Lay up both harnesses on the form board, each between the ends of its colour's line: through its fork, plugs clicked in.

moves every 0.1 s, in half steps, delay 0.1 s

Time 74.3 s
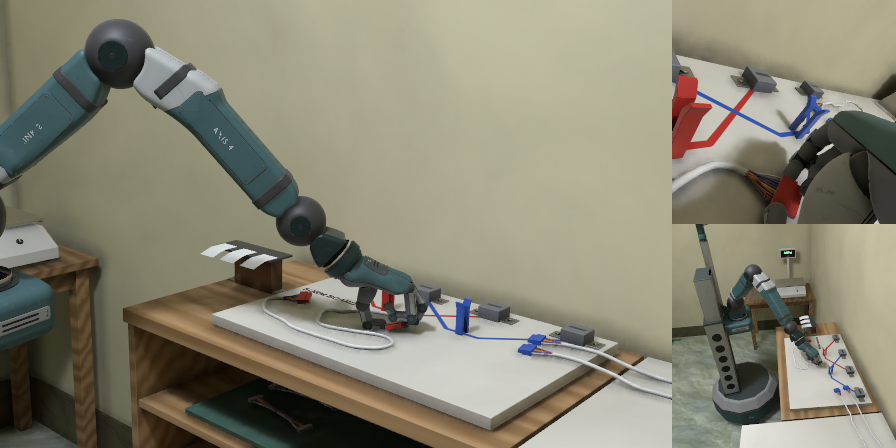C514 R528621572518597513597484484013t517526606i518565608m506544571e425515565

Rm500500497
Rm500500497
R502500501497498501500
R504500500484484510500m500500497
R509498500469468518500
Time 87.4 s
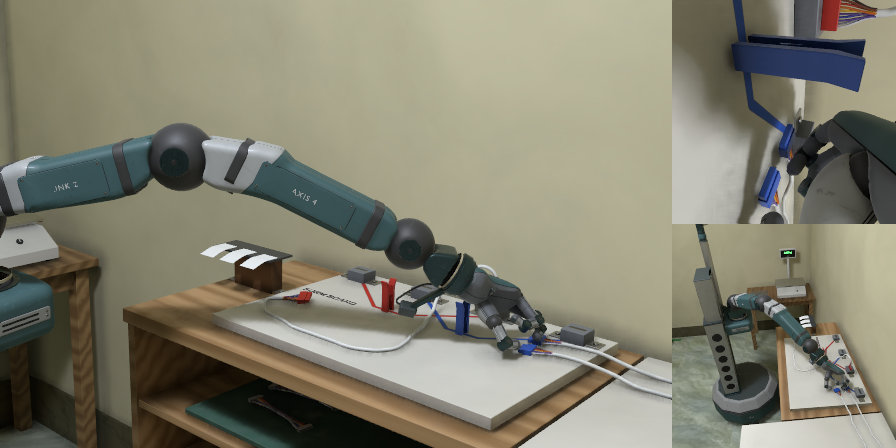C514 R576618549553564444573500568024t517519606i516574607m506543574e446552561

R491506491
R491506491
R493506492
hold
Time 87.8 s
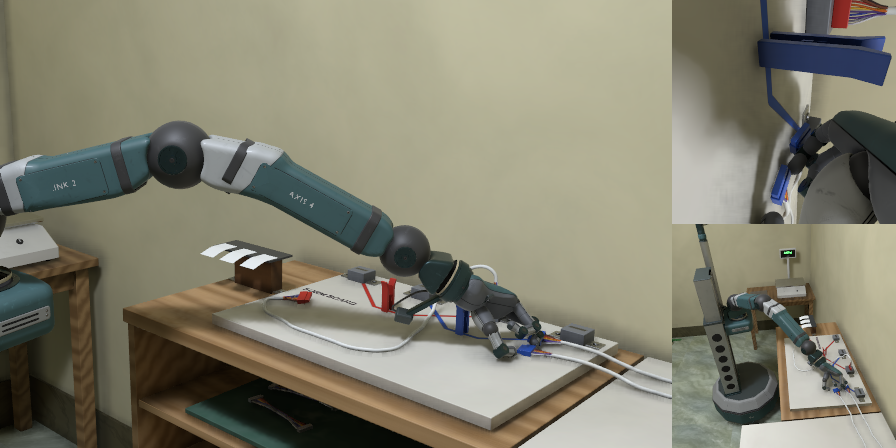C514 R574620548552564444574499568025t517519606i516575607m506543574e446550560

hold
R500504500t500504500i500495500
hold
Ri500495500
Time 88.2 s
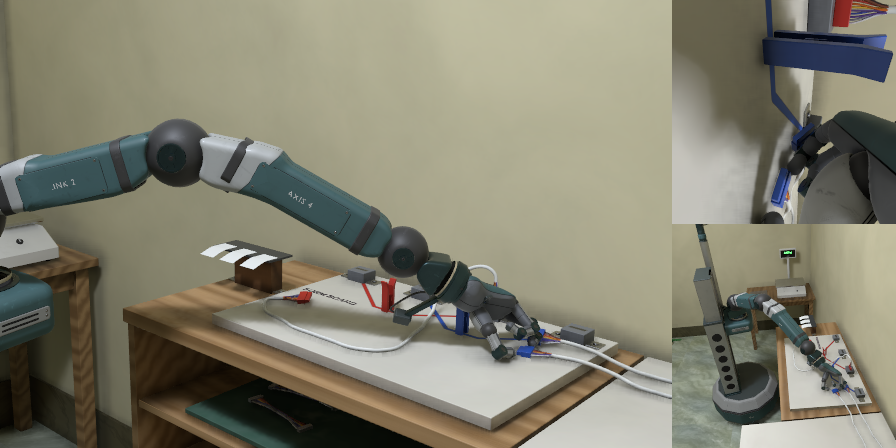C514 R574620547552564443574499567023t517520606i516573607m506543574e446550560

Ri500495500
Rt501503500i501495500
Ri501495500
Rt501503500i501495500
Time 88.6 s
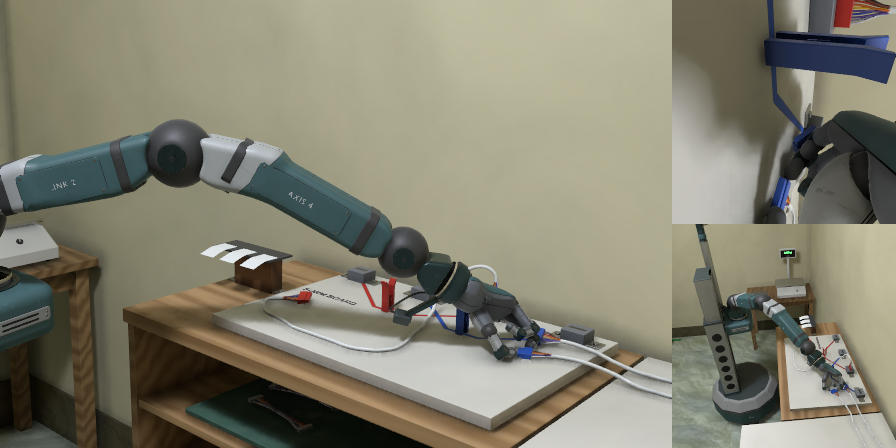C514 R574620547552564443574500568016t516524606i517567608m506543574e446550560

Rt500500499i500499499
Rt500502498i500497498m500500497
Rt500503499
Rt501504499i501496499m500500497
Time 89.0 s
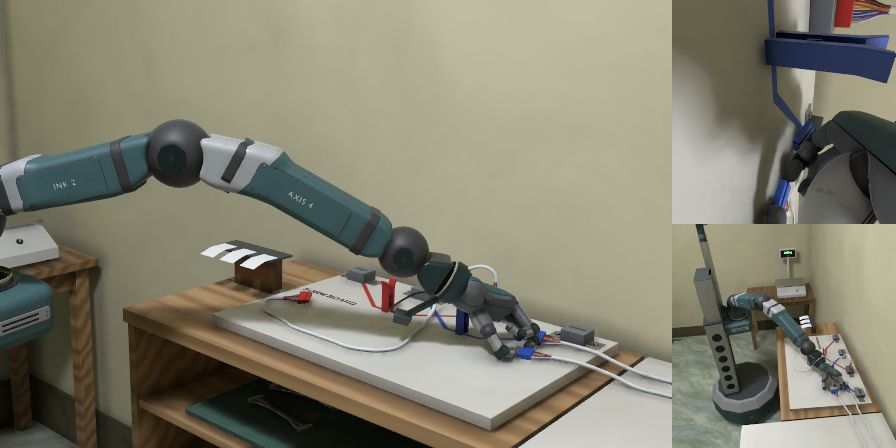C514 R574620547552564443574500568015t517525606i518565607m506543574e446550560

Rm500500497
Rt500503499m500500497
Rm500500497
Rm500500497
